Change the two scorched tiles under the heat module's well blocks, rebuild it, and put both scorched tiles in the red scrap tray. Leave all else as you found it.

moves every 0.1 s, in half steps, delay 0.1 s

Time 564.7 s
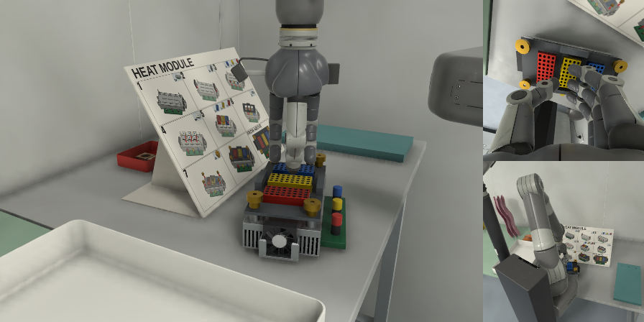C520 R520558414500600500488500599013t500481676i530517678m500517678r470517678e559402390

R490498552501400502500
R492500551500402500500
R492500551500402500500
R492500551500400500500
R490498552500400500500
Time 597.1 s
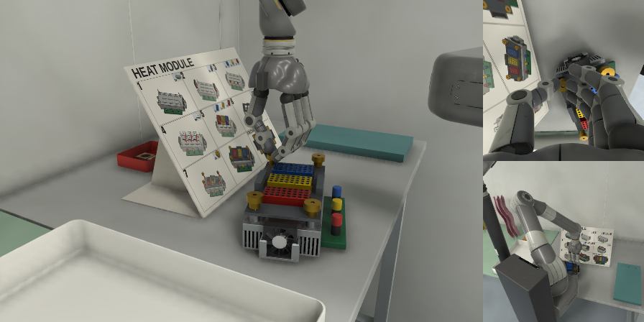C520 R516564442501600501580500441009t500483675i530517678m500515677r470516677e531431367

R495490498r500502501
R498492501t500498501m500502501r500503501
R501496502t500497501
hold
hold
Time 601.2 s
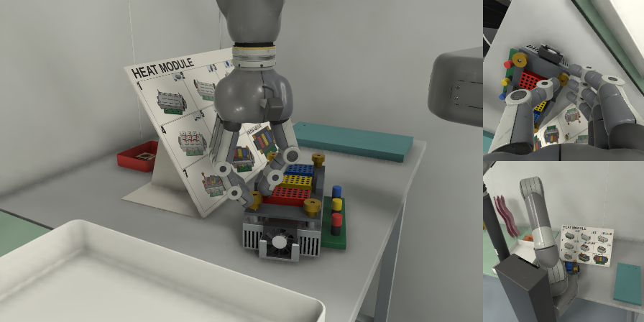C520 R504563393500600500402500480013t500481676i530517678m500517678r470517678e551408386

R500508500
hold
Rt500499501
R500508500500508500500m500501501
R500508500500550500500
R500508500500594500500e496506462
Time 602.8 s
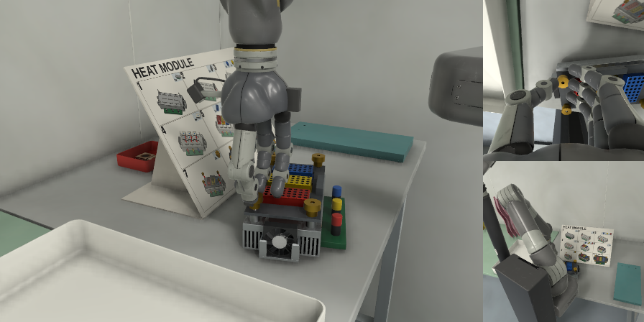C520 R504564392500600500555500583017t500479676i530517678m500519679r470518678e551415357

R497506504500618500500t500501500m500497499
R499504503500618500500t500502500m500496499
R499504503502618499500
R498504501502618499500m500495498
R498504501501616502500t500503500e503554436
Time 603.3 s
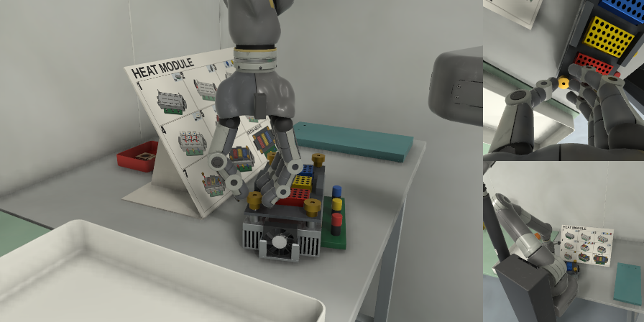C520 R504564392500600500599499487018t500479676i530517678m500520679r470518678e552426341

R498504501501608502500m500493498
R498500501500568500500
R498496501500522500500t500502499m500492498
R496490502500482500500m500491498
R498486501500454500500
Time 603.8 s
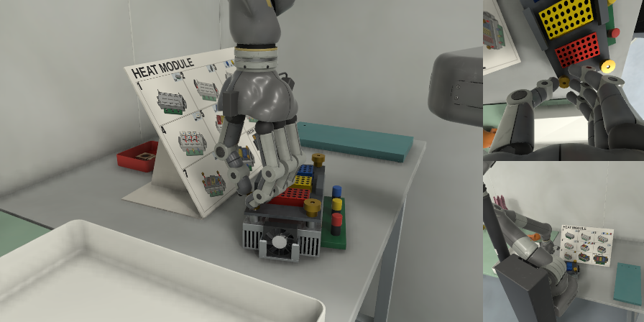C520 R504563392500600500583500445015t500481676i530517678m500519678r470518678e553431334

R498490501500424500500m500492498
R498496501500402500500t500499500m500496499
R498498501500392500500m500501500
R500498500500390500500m500504501
R500500500500392500500m500505501
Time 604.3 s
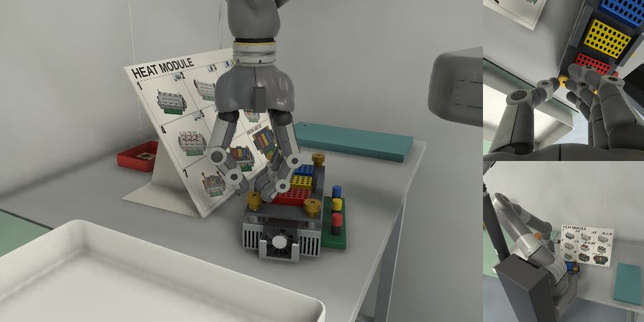C520 R504562393500600500595500531010t500481676i530517678m500514677r470518678e553420348

R500500500500392500500
R500500500500390500500
R502498499500390500500
R502498499498392501500
R500500500498392501500e499482547
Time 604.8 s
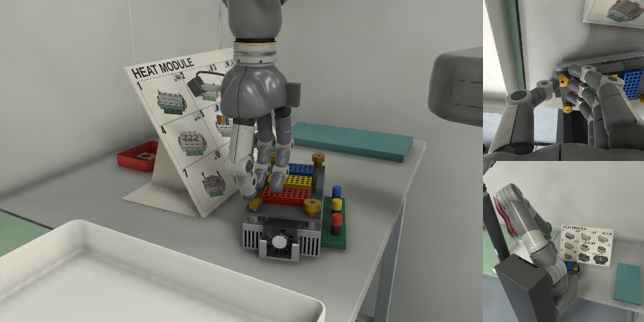C520 R504562392500600500521500598014t500480676i530517678m500517678r470518678e553412363

R500500500500392500500
R500500500500390500500
R500498500500390500500
R501500502499392498500
R500500500500392500500
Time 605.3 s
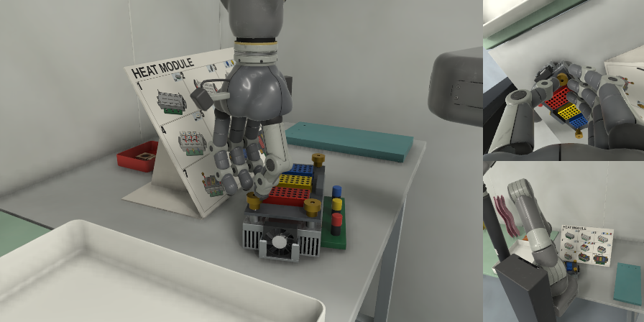C520 R504562393500600500425500566014t500480676i530517678m500517678r470518678e553408376

R500500500500392500500
R501500502500392500500
R500498500500392500500
R500500500500390500500
R500500500500390500500e498498532
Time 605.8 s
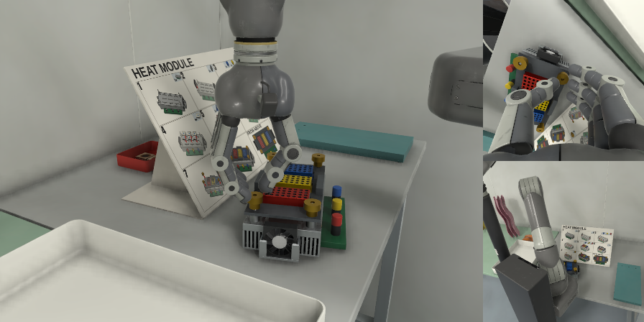C520 R504562392499600500405500468014t500480676i530517678m500517678r470518678e553406387

R501500502499392498500
R502500499499392498500
R500500500500392500500
R500500500500392500500
R500500500500392500500
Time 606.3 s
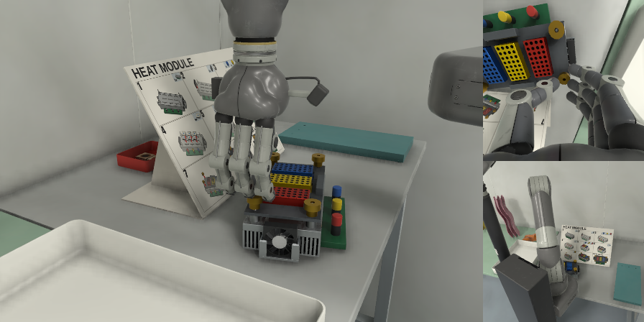C520 R504562392500600500480500402014t500480676i530517678m500517678r470518678e552406397

R501500502500390500500
R501500502500390500500
R500500500500392500500e502504530
R500500500500392500500
R500502500500398500500
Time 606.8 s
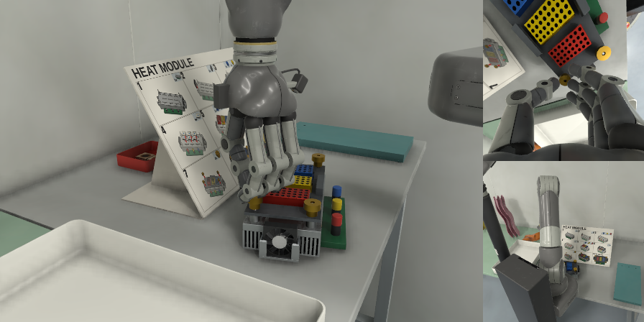C520 R504562393500600500575500434014t500480676i530517678m500517678r470518678e552408407

R500510500500438500500
R500518500500480500500
R500518500
Rm500502503
Rm500503504
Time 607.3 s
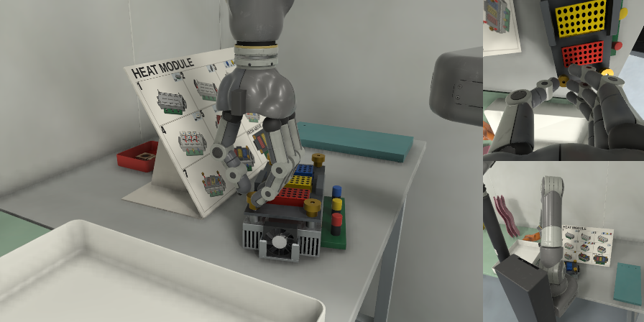C520 R504563392500600500591500458012t500480676i530517678m500515675r470518678e551409410

Rm500504505
R496514502500510500500
R496514502500550500500m500505505
R496514502501594502500m500506505
R496514502501612502500m500506506e491498451
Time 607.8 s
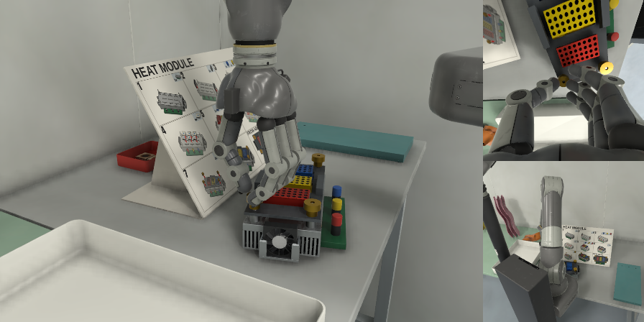C520 R504562392501600499571499429012t500480676i530517678m500515676r470518678e552408407

R496516502501616502500m500506506e489500447
R496516502503616501500m500507506e487502453
R496516504503616501500m500508505e488504454
R496518504503618501500m500510505
R497518504502618499500
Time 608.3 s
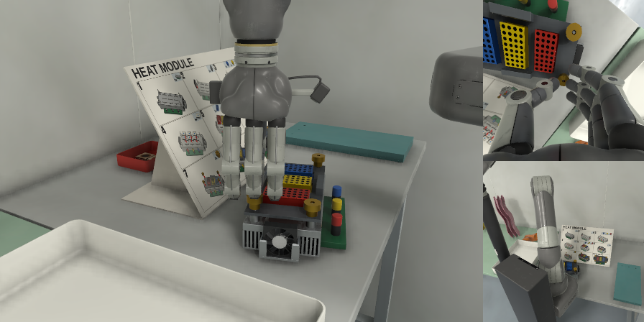C520 R504562392500600499471499404010t500480676i530517678m500514677r470518678e552407396

R499518503502616499500m500511506
R499516503504616498500m500513506
R500516504504618498500m500514506
R500518504502616499500m500516506
R502516504501616497500m500517506
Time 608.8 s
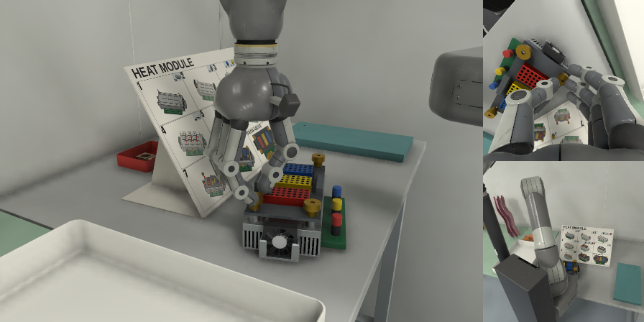C520 R504562392499600499402499481008t500480676i530517678m500512676r470518678e552407386

R501516502501618497500m500518507e486516446
R499516503501618497500m500519507e487518444
R499516503502616499500m500521507
R499516503502616499500m500522507
R498516501499616498500m500523507
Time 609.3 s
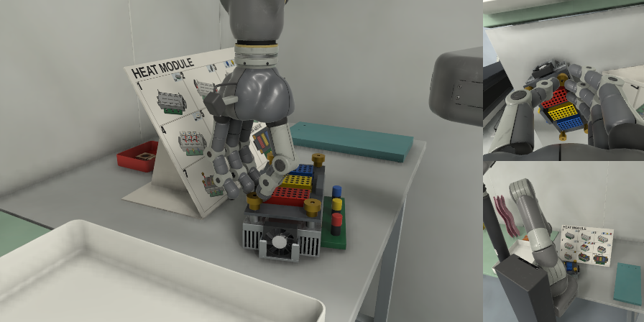C520 R504563392499600500437500578008t500480676i530517678m500512676r470518678e552409372

R498516501499616498500m500524508
R498516501500616500500m500525508
R498516501500616500500m500526508
R499516503499616498500m500527508e488536437
R499516503499618498500m500527508e489540434
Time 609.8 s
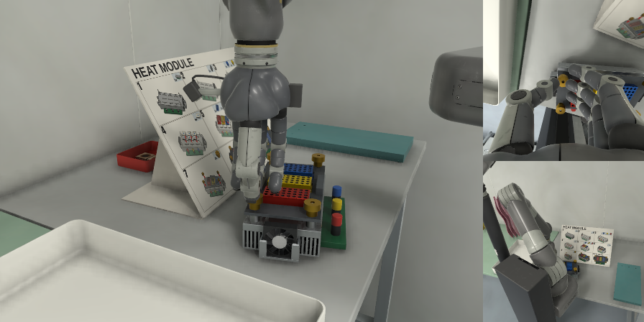C520 R504564392500600500539500592026t500480676i530517678m500530682r470518678e551415358

R498506501500618500500m500498499
R503508501500616500500m500492497
R503508501500616500500m500488496
R500506500501616502500m500489497
R500504500501616502500m500492498
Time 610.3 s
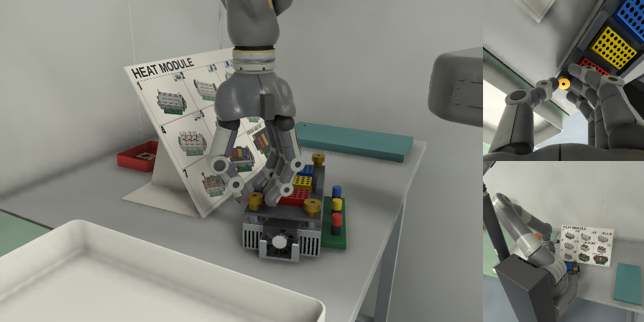C520 R504564392501600500600499508021t500479676i530517678m500523679r470518678e552425342

R501502502501616502500m500494499
R498500501500608500500m500494498
R497496499500568500500t500502500m500493498
R498492501501522502500
R498488501499484503500m500492497
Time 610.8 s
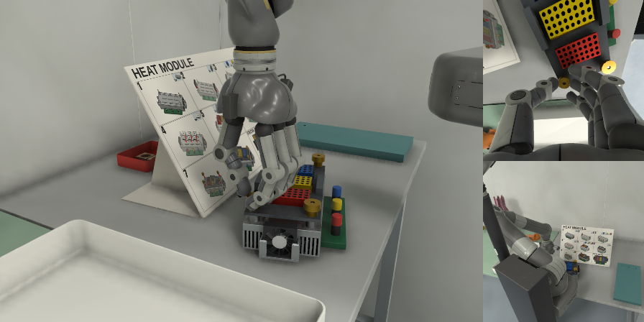C520 R504564393500600500580500440019t500479676i530517678m500522679r470518678e553433332

R498486501498454501500t500502499m500491497
R498492501500424500500t500500499
R498496501500402500500m500499500
R500498500500392500500t500499500m500503501
R500500500500390500500
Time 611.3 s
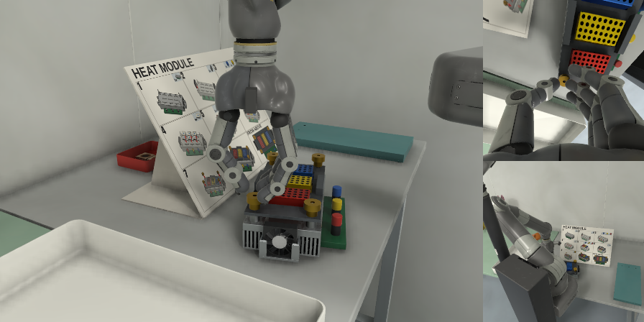C520 R504562393500600500599500510011t500481675i530517678m500514677r470518678e553423344

R500500500500392500500m500503501e498466550
R500500500500392500500
R500500500500390500500
R500498500500390500500
R500498500500392500500
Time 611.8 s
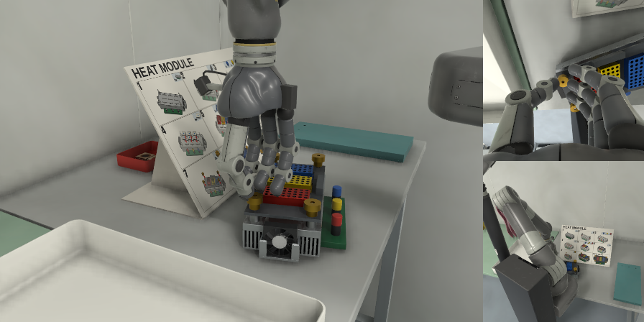C520 R504562393500600500541500591014t500480675i530517678m500517678r470518678e553414359

R502500499500392500500
R500500500500392500500
R501500502500390500500
R501500502500392500500e499488543
R500500500499392498500
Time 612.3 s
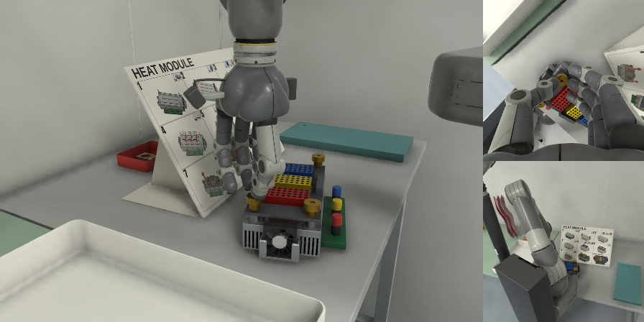C520 R504562393500600501441499581014t500480675i530517678m500517678r470518678e553409372

R502500499499392498500
R500500500498392501500
R500500500498390501500
R500498500500390500500
R500498500500392500500e500496531
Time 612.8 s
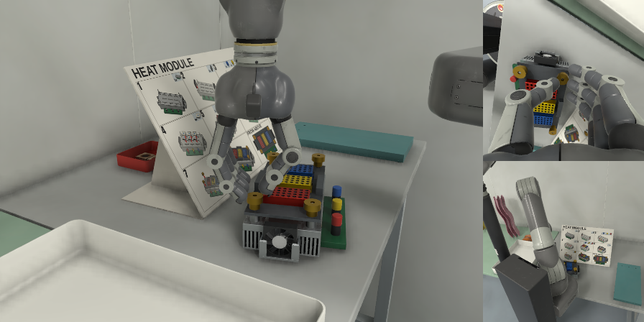C520 R504562392500600500401500488014t500480675i530517678m500517678r470518678e552407384

R501500502500392500500
R501502502500392500500
R500500500500392500500
R500500500500392500500
R500500500500390500500
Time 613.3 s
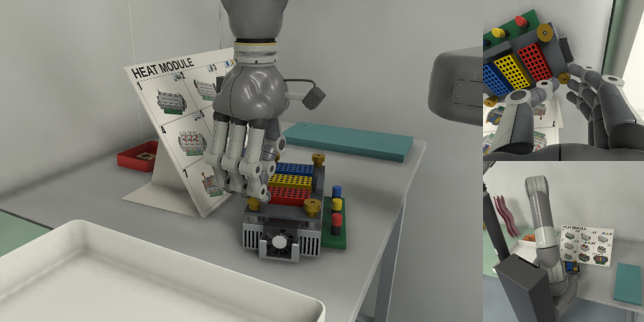C520 R504562393499600500460500408014t500480675i530517678m500517678r470518678e552406394

R500500500500390500500
R500500500500392500500e501504529
R502500499500392500500
R502500499500392500500
R501500502500392500500
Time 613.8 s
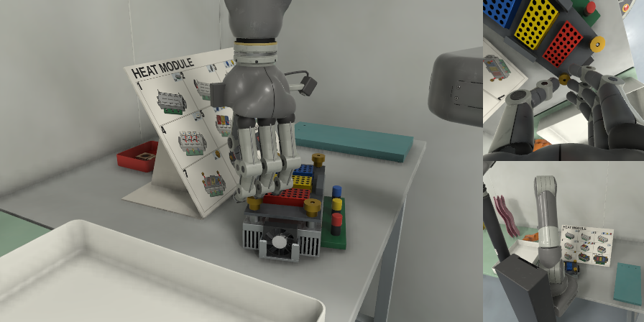C520 R504562392500600500560500420014t500480675i530517678m500517678r470518678e552407404

R499502503500398500500
R500510500500436500500
R499518498
R500518500
hold
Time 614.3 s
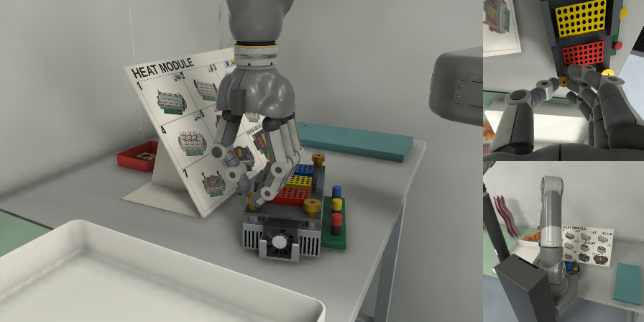C520 R504563392500600500591500458012t500480675i530517678m500515675r470518678e551409409

Rm500504504
hold
R496514502501510502500m500505505
R496514502501550502500
R496514502501592502500m500506506
R496514502503612501500m500506506e489500452
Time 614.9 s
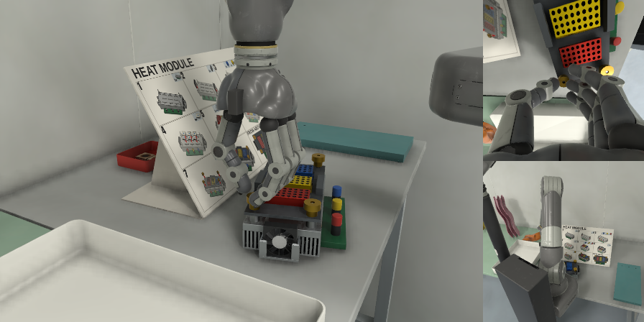C520 R504563392500600499578499437012t500480675i530517678m500515676r470518678e551408406

R496516502502616499500m500507506e487502448
R496516502501616502500
R495516503503618501500m500509505
R495516503503618501500m500510505
R496518504502616499500m500510506
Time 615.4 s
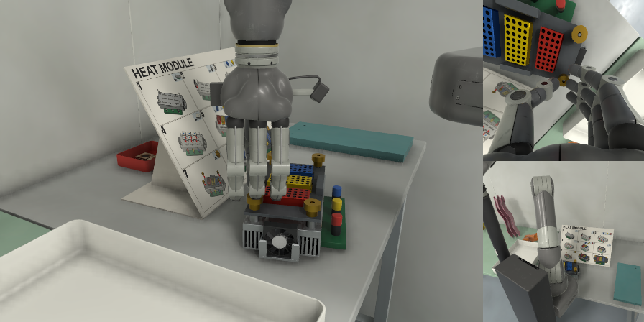C520 R504562392500600499481499402011t500480675i530517678m500514677r470518678e552407395

R499516503502616499500m500512506
R500516504502618499500m500513506
R499516503502616499500m500515506e486512446
R499516503503616496500
R499516503503618496500m500517506
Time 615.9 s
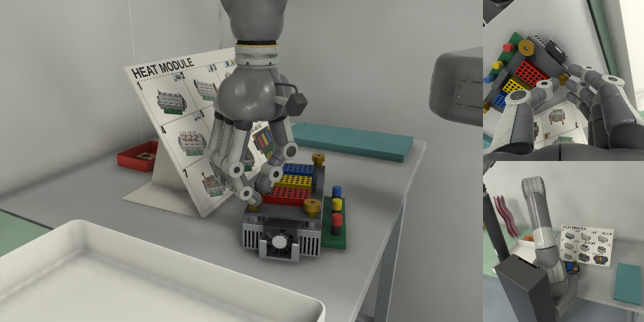C520 R504563392499600499404499470009t500480675i530517678m500513677r470518678e551407384

R499516503502616499500m500518507
R501516502502616499500m500520507
R501516502501616497500m500522507
R498516501499616498500m500523508
R498516501500616500500m500524508e490524445
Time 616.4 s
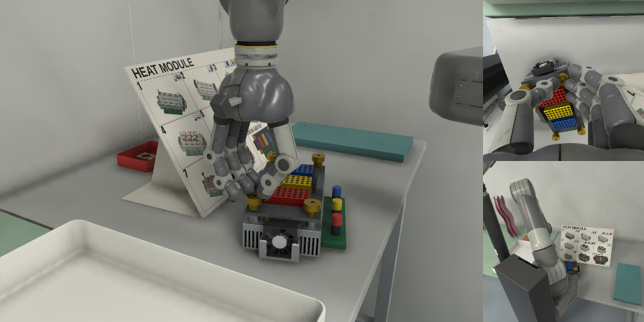C520 R504563392500600500429500571009t500480676i530517678m500512676r470518678e551410372

R501516502502618499500m500525508
R500516500501618497500m500526508
R499516503499616498500m500527508
R497516504500616500500
R499516503500616500500m500527508
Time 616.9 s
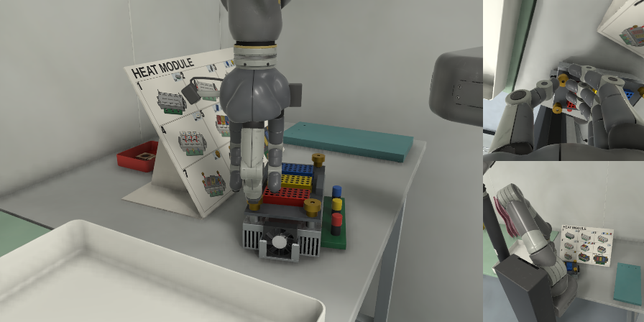C520 R504563392500600500530500595013t500480676i530517678m500517678r470518678e552416356

R498510501500616500500m500501500
R503508501498616501500m500494498e496542439
R504508498499616503500m500491497e498544438
R499508498501616502500m500491497e500544442
R500504500500616500500m500492498e501548444
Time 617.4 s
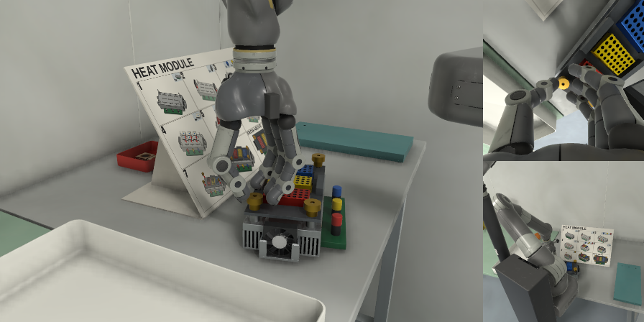C520 R504564392500600500598500518022t500480676i530517678m500525680r470518678e552427340

R501502502498616501500m500494498
R500500500501608502500m500496498
R497496499501568502500t500505499i500498500m500495498r500498500
R497492499500520500500t500508497i500496499m500493498r500496499
R498488501498482501500t500510496i500495498m500491497r500495498
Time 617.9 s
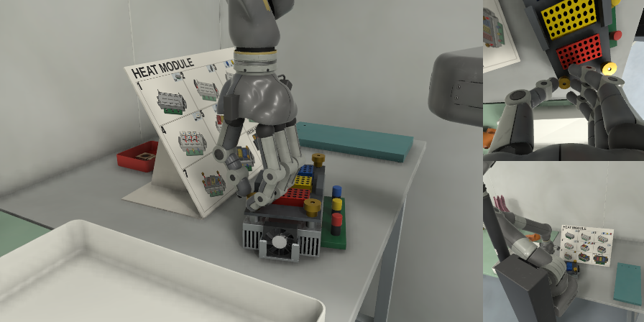C520 R504564392500600500579500439019t500480676i530516678m500523679r470517678e553435331

R498486501498456501500t500504498i500498499m500494498r500498499
R500490500500426500500
R500496500500402500500t500494503i500504502m500501501r500504502
R500500500500392500500t500494503
R498500501501390502500r500503501
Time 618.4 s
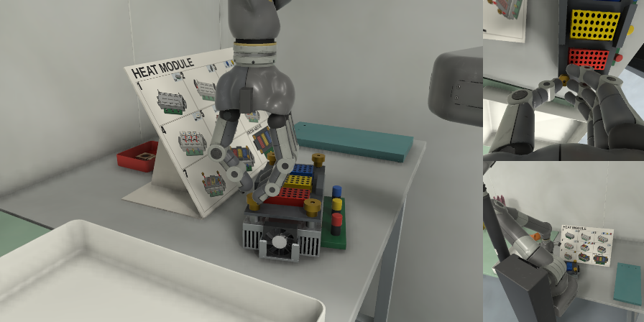C520 R504562392500600500600500499010t500484674i530515678m500517677r470515678e553424342

R500500500501390502500i500502500
R502500499500392500500
R500498500500392500500
R498498501500390500500
R500500500500390500500e497478548
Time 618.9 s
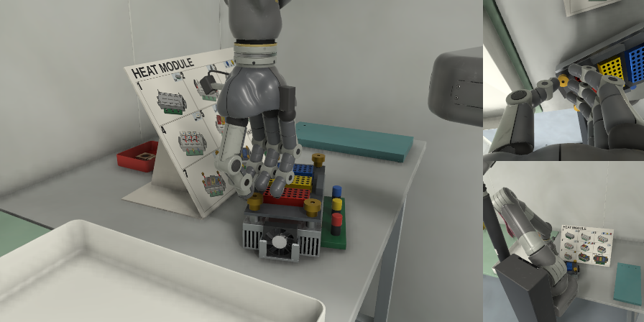C520 R504562392500600500550500586014t500481676i530518678m500518678r470517678e553414358

R500500500500392500500
R502500499500392500500
R501500502500392500500
R501500502499390498500
R500500500499390498500
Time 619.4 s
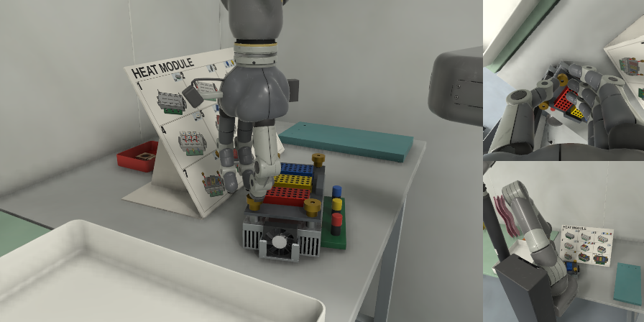C520 R504562393500600500450500587014t500481676i530518678m500518678r470517678e552409371

R500500500500392500500
R500498500500392500500
R502498499500392500500e501494538
R500500500500392500500
R501500502499392498500
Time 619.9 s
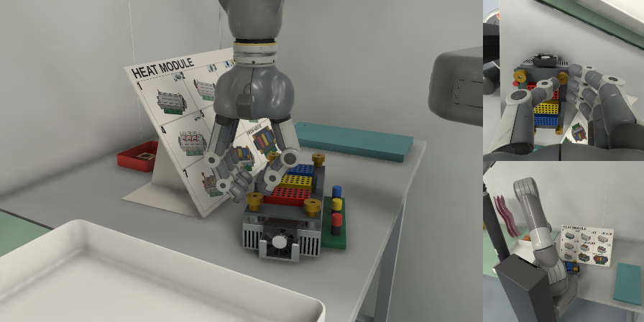C520 R504562392500600500400500500014t500481676i530518678m500518678r470517678e552407383

R501500502499392498500
R500500500500392500500
R500500500498390501500e501498533
R500500500500390500500
R500500500500392500500
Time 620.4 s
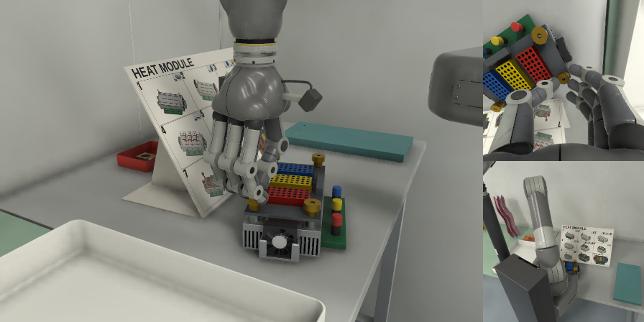C520 R504562393500600500451500413014t500481676i530518678m500518678r470517678e552407392

R500500500500392500500
R501500502500392500500
R502500499500392500500
R500500500500390500500
R500500500500390500500
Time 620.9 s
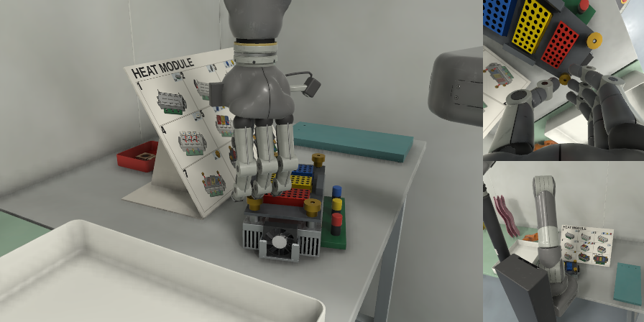C520 R504562392500600500551500414014t500481676i530518678m500518678r470517678e552407403

R500502500500400500500e497506530
R500512500500438500500
R500518500
R500514500
R498512501500502500500
